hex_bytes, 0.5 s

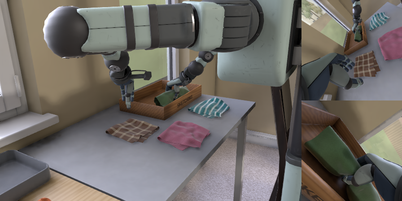R 82 447 1316, -13 99 11, -81 -17 56, 17, tips 14 21 106, 18 51 106, 3 50 105, -11 47 103. L -83 310 888, 1 100 9, -3 9 -100, 40, tips 12 -13 104, 18 -66 105, 3 -65 106, -10 -66 102. Base. Camera 1223, -1 33 94, 100 4 0

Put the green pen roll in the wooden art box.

7F378282194C7FE7FCFA2800800800800800800800800800800800800800800800800800800812800800800800800800800800800800800800800800800
